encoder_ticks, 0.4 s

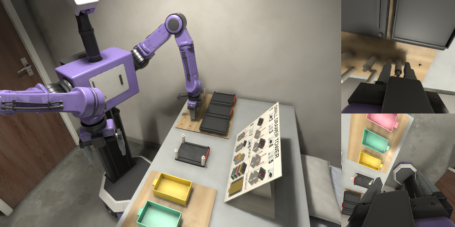R joints 145 52 47 104 87 106 -139, 474 -267 328, 0 0 -100, -58 -82 0, 94. L joints 139 22 -12 123 -30 -17 33, 376 357 42, 0 0 -100, 33 -94 0, 36. Torso joints 768. Base. Camera 941 -434 821, -55 57 -62, 75 65 -7
3702,2636,2586,3233,3043,3257,464,94,3635,2293,1913,3450,1712,1858,2425,36,768,0,0,2048

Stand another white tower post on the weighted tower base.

3701,2635,2586,3232,3044,3257,464,94,3646,2295,1912,3452,1716,1846,2425,0,768,0,0,2048
